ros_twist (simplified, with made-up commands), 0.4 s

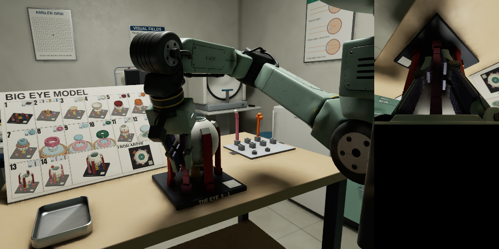R 429 299 98, 30 -22 -93, 58 82 0, 13. Base. Camera -59 412 282, 95 -25 -20, -26 -96 -4

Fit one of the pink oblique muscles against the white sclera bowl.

twist: {linear: {x: 0.001, y: 0.000, z: -0.017}, angular: {x: 0.00, y: 0.01, z: 0.00}}
gripper: {position: 0.007}
cmd_vel: {linear: {x: 0.000, y: 0.000}, angular: {z: 0.000}}
